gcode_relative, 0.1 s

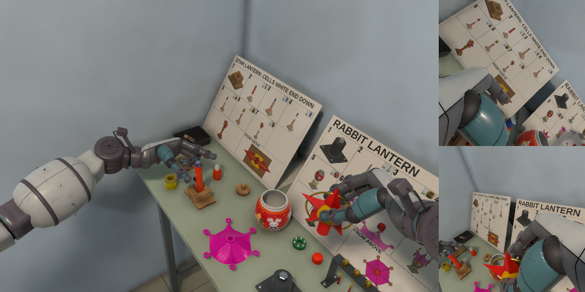R 661 -254 271, -2 71 -71, 100 3 0, 28, tips 22 31 153, 29 80 154, 6 79 154. L 772 120 130, -2 -99 -15, -99 0 12, 78, tips 21 12 152, 21 -119 156, 9 -54 93. Base. Camera 156 -290 770, 69 39 -61, 49 -87 0

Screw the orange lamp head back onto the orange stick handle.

T1 G91 G1 X0.0 Y0.0 Z0.0 A0.0 B0.0 C0.0 S12.7
T2 G91 G1 X3.0 Y0.3 Z6.9 A4.8 B1.6 C2.0 S68.1
T2 M100 (thumb) 0.0 -3.4 0.3
T2 M100 (index) -0.2 3.7 -0.1
